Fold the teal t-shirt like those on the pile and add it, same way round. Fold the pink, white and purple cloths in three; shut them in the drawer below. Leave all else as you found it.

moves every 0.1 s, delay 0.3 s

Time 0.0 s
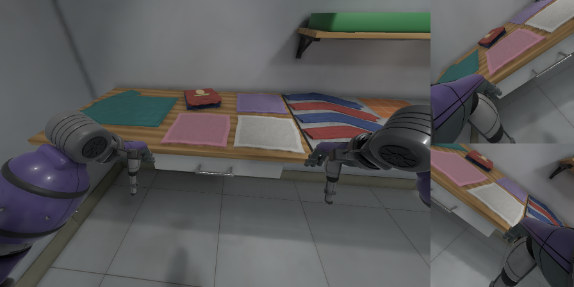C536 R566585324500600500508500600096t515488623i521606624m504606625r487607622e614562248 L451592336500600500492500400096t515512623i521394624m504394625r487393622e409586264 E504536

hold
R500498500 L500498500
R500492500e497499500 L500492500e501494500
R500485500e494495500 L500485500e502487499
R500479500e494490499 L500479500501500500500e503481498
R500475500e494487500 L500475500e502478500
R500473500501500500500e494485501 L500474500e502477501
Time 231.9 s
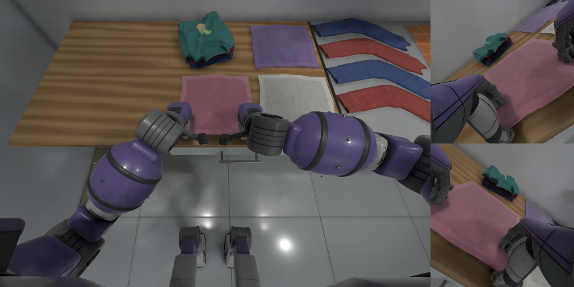C565 R523624316500600507502493600045t514517624i521577625m504577626r488577621e596573268 L479623317501600507497507400046t515483624i521422625m504423625r488421621e430600236 E500566

R500502502t502518497i500491499m500494499 L500502502t502477495i500512499m500506499
R500502503t503527493i500485497m500492498r500497500 L500502503t502470492i500516497m500509498r500503500
R500501503t503527492i500484497m501490498r500497501 L500501502t502476492i500515496m500510498r500504500
Rt501517494i500488497m500492498r500495501 L500500502t501488497i500510498m500508499r500506500
R500500501t500504500i500495499m500495500r500494500 Lt499500501i500504500r500507500
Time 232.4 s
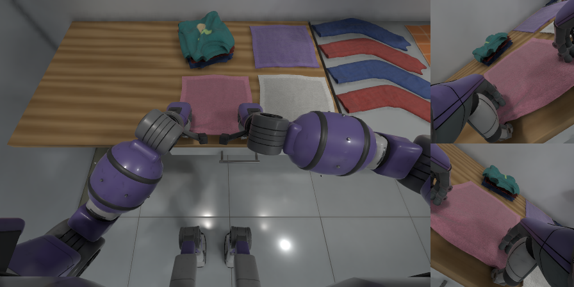C565 R523624316500600507502493600033t515525623i521573625m504574625r488572621e596573268 L479624318501600507497507400030t516472622i521428625m504425625r488427621e430600236 E500566

R500500502t499499502i499497500r500494500 L500500502t499504503i500502501m500502501r500506500
Rt499495503i500499501m500500501r499498500 L500501502t499506503m500502501r500505500
R501501502t498489504i500502501m500501501 L500501502t499506503i500501500m500501501
R500501502t498486504i500505502m500503502r500502500 L500501502t499506502i500499500r500501500
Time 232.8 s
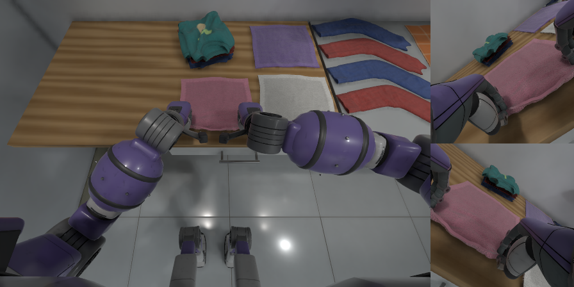C565 R523624317500600507502493600003t517545618i521561623m504564623r488567622e596573268 L479624318501600507497507400003t517454618i521438623m504435623r488433621e430600237 E500566

R500501503t499490503i500503502m500500502r500500499 L500501502t498511503i500497501m500500501r500498500
Rm500500501 L500501502t498511503i500497502m500499501
R500501502t500500501i500499501m500499501r500498500 L499501502t499507503m500501501r499500500
R500501502t500505499i500497499m500499500r500494501 L499502502t500499500i501500500r500504500
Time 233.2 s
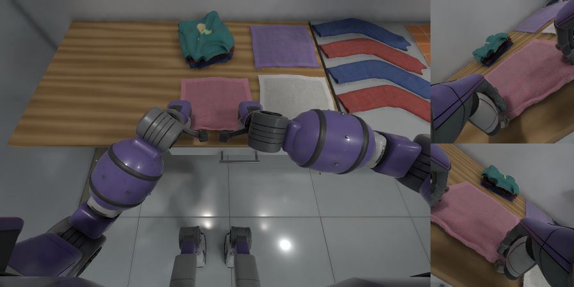C565 R523624318500600507502493600014t515535623i521563624m504564624r487565622e596573268 L480624319501600507497507400008t516461622i521439624m504437624r488438621e431600237 E500566

Rt501515496i500492498m500496499 L499502502t501486496i500507498m500504499r500505500
R500502503t502524491i500487495m500493497r500495500 L500502502t503475490i499513495m500507497r500505500
Rt503525490i499486495m500493497 L500502502t503475489i499514495m500508497
R500501502t503522490i499486494m500494497r500498500 L500501502t502480491i500512496
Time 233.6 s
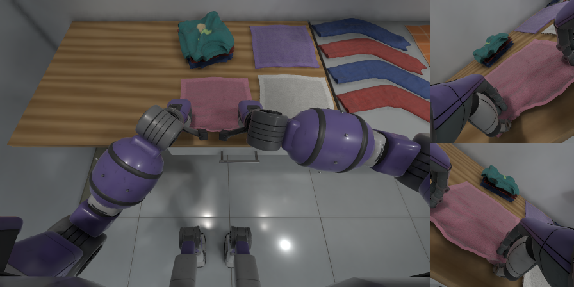C565 R523624319500600507502493600016t515531624i521562626m504562625r487562622e596573269 L479624320501600507497507400016t515468624i521437625m504437625r487437621e431600238 E500566

R500501502m501494498 L500501502
R501502502t503521490i500485494r500498500 L500501502t502480490i499513495m501506497r500501500
R501502502m501493498 L500501503t502479490i499514495m501507498r500502500
R500502502t503522490i499484494
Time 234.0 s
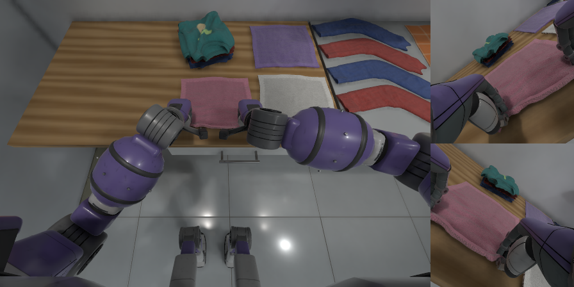C565 R523624319500600507502493600002t515542622i520559624m504559624r487557622e595573269 L480624321501600507497507400001t516457621i521441624m504441624r487442621e431600238 E500566

R500502503m500493497r500499500 L499501502
Rt503522489m500492497r500499500 Lt502478489i499515494m500508497r500501500
Rt503523489i499483494r500498500 Lr500501500
L500502501
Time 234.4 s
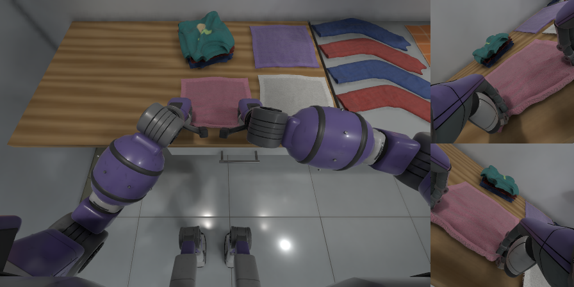C565 R523624320500600507502493600001t516542622i522558624m505559624r487555622e595572269 L480624321501600507497507400000t516457622i521441624m505442624r487444621e431600239 E500566

Ri499483493m500492497 Li499516494r500501500
Ri499483493m500491497r500499500
Rt504524489 Lt502477489
Rt504525488
Rr500499500 Lm500508497r500501500
R501502500i500482493 L500501501
R501500501499500500500 L500499502498500500500i499517494
R501497502498500500500m501491496 L500496502t502476488e499499509
R500493503497500500500 L499493503497500500500i499517493
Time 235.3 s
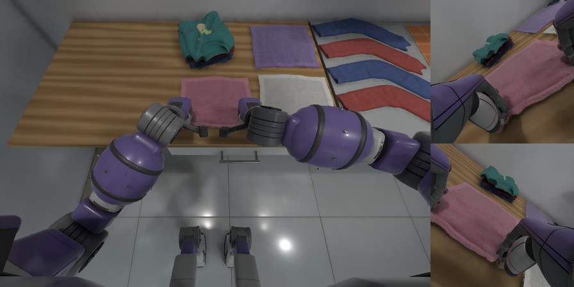C565 R523623321500600507502493600001t515542622i520557625m504557625r487552622e595572269 L480624322501600508497508400000t516457622i521441625m504443625r487446621e431600239 E500566

R500490503497500500500t503525488r500499500e500493507 L499490503497500501500m500508496r500501500
R499488503497500500500e500491508 L500488503497500500500
R500488504497500500500m500491496 L500488503497500500500
R500488504496500500500i497482492 L500487504497500500500m501507497
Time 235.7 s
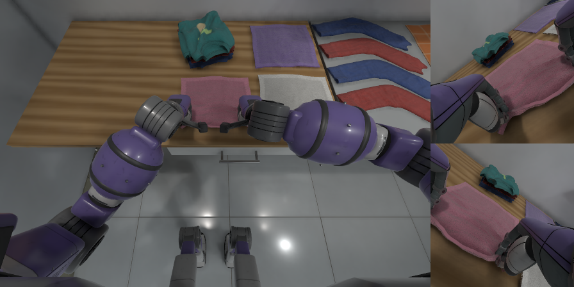C565 R524621321500600504502496600000t516543622i523556625m504556625r487552622e596571270 L479621322501600504497504400000t516456622i521441625m504444625r487447621e431599242 E500566

R500488504496500500500 L500488504496500500500
R500488503497500500500t503525487r500499500 L501488504496500500500
R500489503497500500500 L500490503497500500500i499518493
R500490503 L500491502498500500500
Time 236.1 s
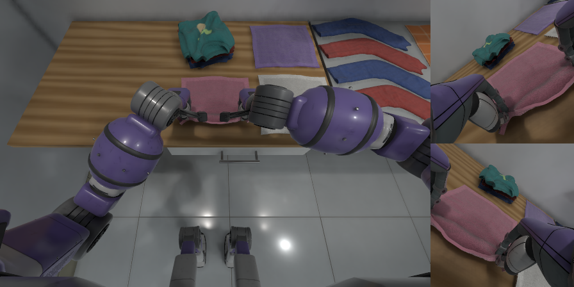C565 R523616322500600500502500600000t516544623i522557626m504556625r487551622e595568273 L479616323500600500497500400000t516456622i521441625m504445624r487447621e433599247 E500566

R500493502498500500500 L500492502498500500500
R500496501 Lt502476488
Lr500501500
L500500500m501507497
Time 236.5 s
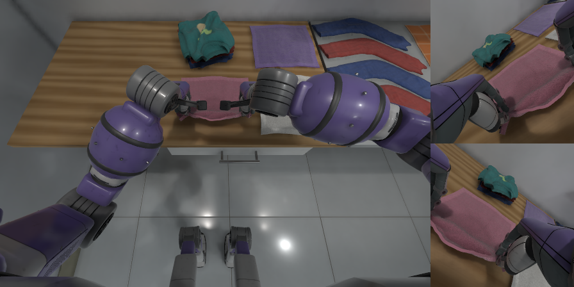C565 R523612323500600496502504600000t516544622i521557625m504556625r487550622e595566275 L480612324500600496497496400000t517456622i522442626m504445624r487447621e434598251 E500566

hold
L500500501
R501500503498500500500 L500500504498500500500i497519492
R501500507497500500500 L499500506497500500500
R502500510496500500500 L499500509496499500500t502476488
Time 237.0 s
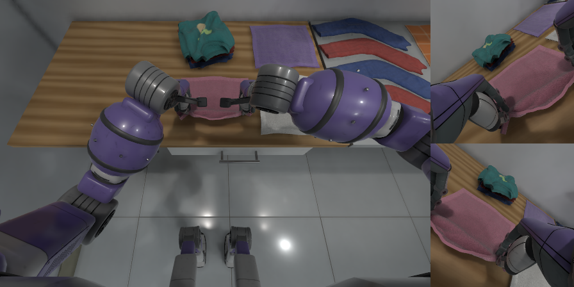C565 R523611324500600495502505600000t516544622i521557625m504556625r487550622e595566276 L480611325500600495497495400000t517456622i523441626m504446625r487448621e435598253 E500566

R502501510495500500500 L499501510496500500500
R502500511495500500500 L499500512495500501500
R501500513495500500500 L498500512495500501500m500508496
R502500514495500500500 L498500513494500500500r500501500
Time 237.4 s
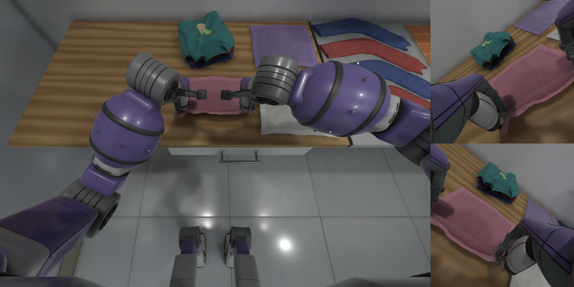C565 R524611326500600490502510600000t516544622i521557625m504555625r487550622e594565277 L479611327500600490498490401000t516455622i519441626m504446625r487448621e436597256 E500566

R502501514494500500500 L498501514494500500500
R502500514494500500500 L499500514494500500500e503491518
R502500514494500500500 L499500514494500500500e500489520
R502501514493500500500e493493510 L499502514494500500500e499488519
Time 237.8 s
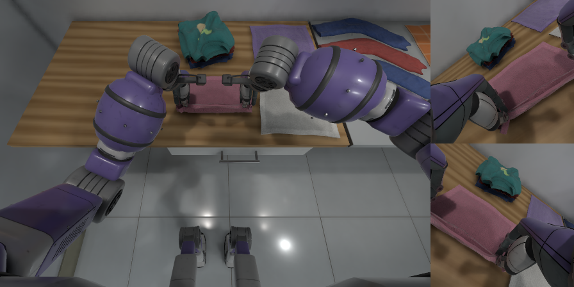C565 R525612331500599483502517598000t516544622i521557625m504555625r487550622e592564280 L479612332500598482497482402000t515455622i519441626m504446625r487449621e438594262 E500566

R502503514493500500500 L499503514493500500500e499487519
R502505514494501500500 L499505514493500500500e500487518
R502507514494501500500 L499506514494500501500e500488516
R502508513494500500500 L499508512495500501500e500489514
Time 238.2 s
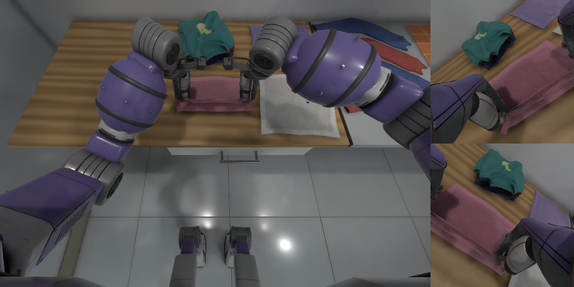C565 R525612337499596473502527596000t516544622i521556625m504555625r487550622e589562283 L479612338500596473497473404000t515455622i519441626m504446625r487449621e439590270 E500566

R501509512495500500500 L499509512495499500500e500490513
R500509511495500500500 L500509511495500500500t504477488i501520492e501490512
R500509510496500500500 L500509510495500500500e501490511
R500508508496500500500 L500508508496500500500e500491509
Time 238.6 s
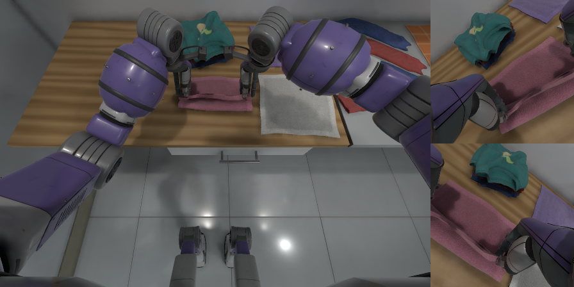C565 R526614342499594465502535593000t516544622i521555625m504555625r487550622e585561287 L479614343499594465498465406000t515454622i519441626m504450623r487449621e440585277 E500566

R500507506497500500500 L500507506497500500500e500492508
R500504504 L500503504
Lt503482490
hold
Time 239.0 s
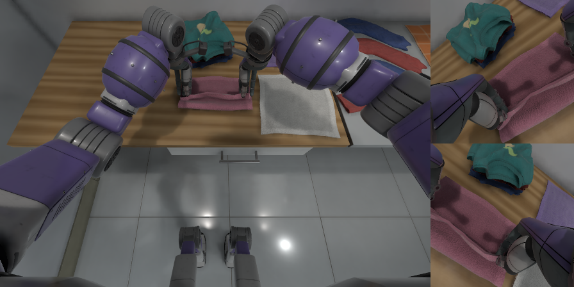C565 R526618345499591459502541591000t516544622i521555625m504555625r487550622e580561289 L479618346499591458498458409000t515451621i520441626m504449623r487449621e440581282 E500566

hold
hold
hold
hold
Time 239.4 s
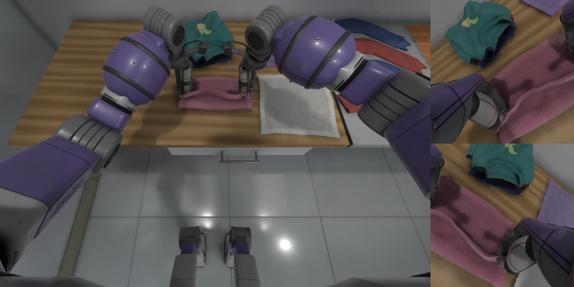C565 R526619346499591458502542591000t516544622i521555625m504555625r487550622e579561290 L479618347499591458498458409000t515449620i520443625m504449623r487449621e440580283 E500566

hold
R500498498 L500499498
R500497496 L500498496
R500496494 L500497494
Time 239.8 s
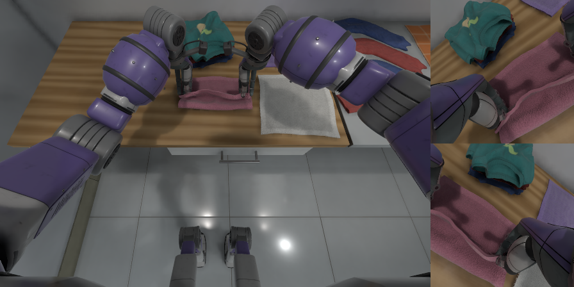C565 R526619346499591458502542591000t516544622i521555625m504555625r487550622e579561290 L479618347499591458498458409000t515449620i520443625m504449623r487449621e440580283 E500566

R499496494499500500500 L501496494
R499495493 L501495493
R500495493 L500494493
R500495492 L500494492
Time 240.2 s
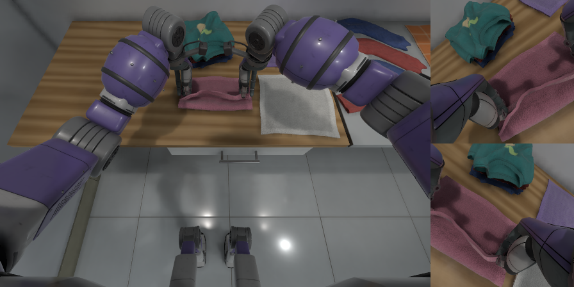C565 R525617344499591458502542591000t516544622i521555625m504555625r487550622e580561289 L479618345499591458498458409000t515449620i520443625m504449623r487449621e440580282 E500566

R499495493 L500495493
R499496494 L500497494
R500497495 L500497495
R500498497
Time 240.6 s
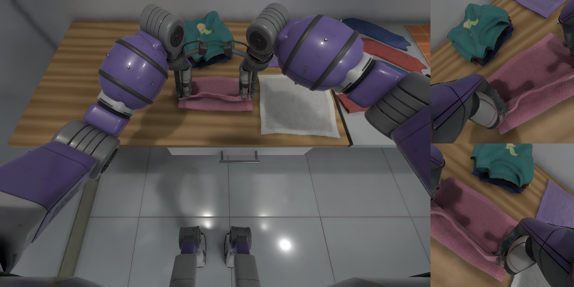C565 R525615341499591458502542591000t516544622i521555625m504555625r487550622e582561289 L479615342499591458498458409000t515449620i520443625m504449623r487449621e438581281 E500566

hold
hold
hold
hold
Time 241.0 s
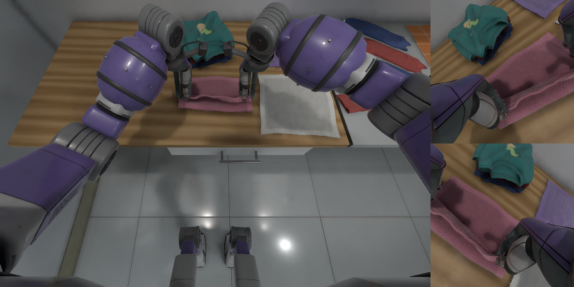C565 R525614339499591458502542591000t516544622i521555625m504555625r487550622e583561288 L479614341499591458498458409000t515449620i520443625m504449623r487449621e438582280 E500566

L501498500502500500500t503485492i500516493m501504498
L501495499505500500500t501497498i500510496m500499500r500497500
L500495499508500500500t500511503i501501499m500493502r500492500
L500495499509500499500t500515504i501499500
L500496498509500499500t500516504i501495500m500491502r500491500
L500495498510500500500t500509502i500497501m500496501r500497500
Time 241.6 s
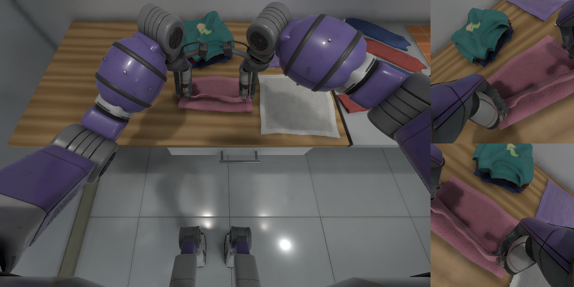C565 R525614340499591458502542591000t516544622i521555625m504555625r487550622e583561288 L479613341499593462498462407000t515451620i520443625m504448623r487448621e437582279 E500566

L500497498511500500500t500508500i500494500m500494500r500494500
L500498498512500500500t500503500i500498500m500498500r500498500
L501501498513500500500t500505500i500495500m500495500r500495500
L501502499513500500500t500502500i500497500m500498500r500498500
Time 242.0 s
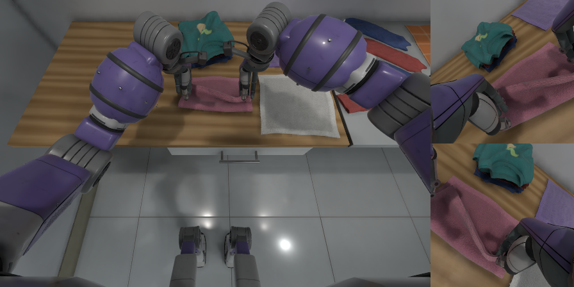C565 R525614340499591458502542591000t516544622i521555625m504555625r487550622e583561288 L479611341499597476497476403012t515466624i521440626m504439625r487439621e434585275 E500566

L500503500513500500500t500505500i500495500m500495500r500495500
L501504500514500500500t500502500i500498500m500498500r500498500
L501505500513500499500t500505500i500496500m500496500r500495500
L501505500511500499500i500497500m500497500
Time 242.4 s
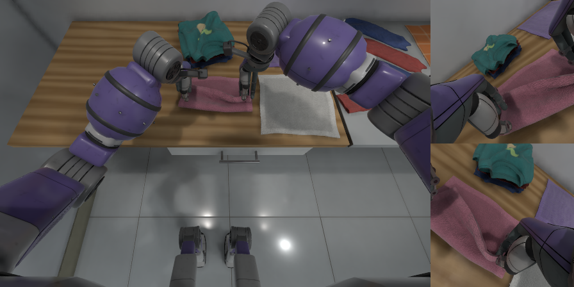C565 R525614340499591458502542591000t516544622i521555625m504555625r487550622e583561288 L479612341500600494497494400021t515471624i521435625m504435625r487434621e430588269 E500566

L500506500508500500500
L500507501506500500500
L500509501505500500500e496502494
L501509501504500500500
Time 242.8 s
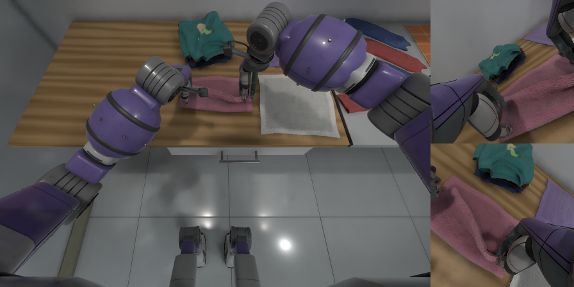C565 R525614340499591458502542591000t516544622i521555625m504555625r487550622e583561288 L480613342501599512497512401031t515476624i521430625m504430625r487429621e427591262 E500566

L500508501504500500500
L500506501503500500500
L500504501
hold
